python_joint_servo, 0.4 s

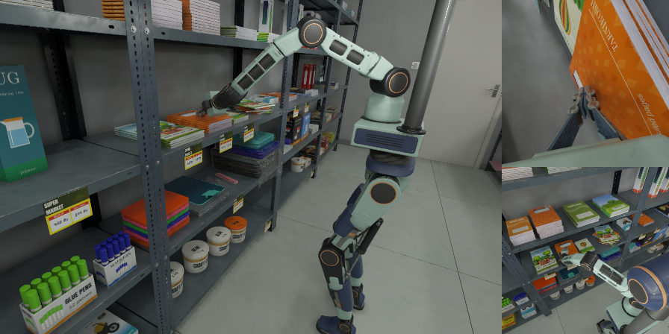R joints -39 60 -13 77 90 -41 43, 773 210 1000, 84 -34 -42, -38 17 -91, 0. Torso joints 422. Base. Camera -66 1200 1263, 45 -81 -38, -86 -51 5
arm.servo_j([-0.681, 1.056, -0.221, 1.344, 1.566, -0.707, 0.755])
arm.gripper.move(0.000)
torso.move(0.422)
base.move(0.000, 0.000, 0.000)

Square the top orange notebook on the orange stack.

arm.servo_j([-0.734, 1.002, -0.229, 1.485, 1.515, -0.728, 0.864])
